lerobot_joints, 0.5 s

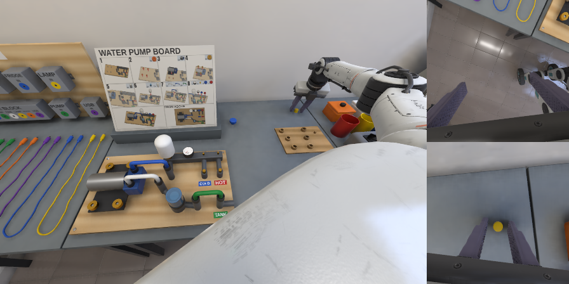R joints 68 70 -80 33 -87 62 7, 432 -777 18, 19 -20 -96, -71 -71 0, 40. L joints 141 85 -112 112 -75 114 -150, 330 430 270, 0 0 -100, 0 -100 0, 128. Torso joints 394. Base. Head -34 49. Camera 134 -44 510, 54 -37 -76, -56 -83 0
{"right_j1.pos": 67.9, "right_j2.pos": 70.4, "right_j3.pos": -79.7, "right_j4.pos": 32.8, "right_j5.pos": -87.0, "right_j6.pos": 62.3, "right_j7.pos": 6.9, "right_grip.pos": 31, "left_j1.pos": 141.0, "left_j2.pos": 84.9, "left_j3.pos": -112.5, "left_j4.pos": 112.2, "left_j5.pos": -74.5, "left_j6.pos": 114.4, "left_j7.pos": -150.2, "left_grip.pos": 100, "t1.pos": 394.4, "forward.pos": 0.0, "left.pos": 0.0, "turn_left.pos": 0.0, "pan.pos": -34.1, "tilt.pos": 49.0}

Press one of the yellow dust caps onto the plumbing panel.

{"right_j1.pos": 68.1, "right_j2.pos": 70.4, "right_j3.pos": -79.8, "right_j4.pos": 32.8, "right_j5.pos": -87.1, "right_j6.pos": 62.4, "right_j7.pos": 6.9, "right_grip.pos": 0, "left_j1.pos": 141.0, "left_j2.pos": 84.9, "left_j3.pos": -112.5, "left_j4.pos": 112.2, "left_j5.pos": -74.5, "left_j6.pos": 114.4, "left_j7.pos": -150.2, "left_grip.pos": 100, "t1.pos": 394.4, "forward.pos": 0.0, "left.pos": 0.0, "turn_left.pos": 0.0, "pan.pos": -34.0, "tilt.pos": 49.0}
